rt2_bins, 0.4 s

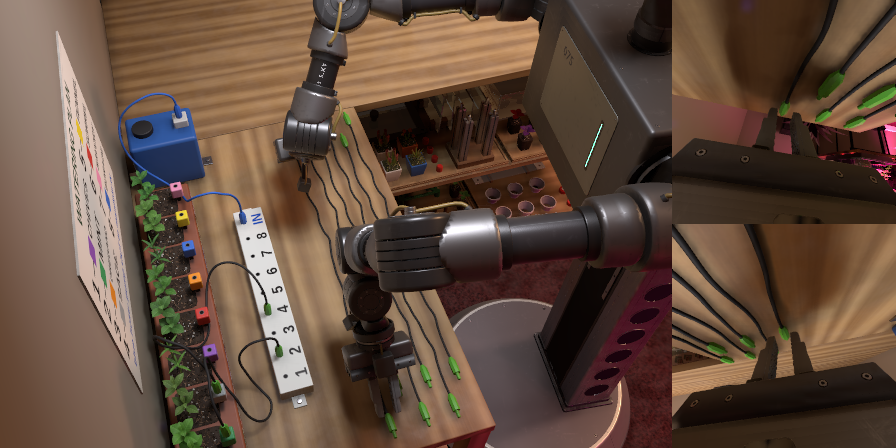R 541 -352 34, 7 -61 -79, 99 11 0, 19. L 472 267 35, -7 61 -79, -99 -11 0, 19. Camera 631 745 1196, -10 -60 -79, -99 17 -1

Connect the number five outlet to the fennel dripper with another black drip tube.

0 129 119 117 128 128 128 210 127 137 116 128 128 128 210
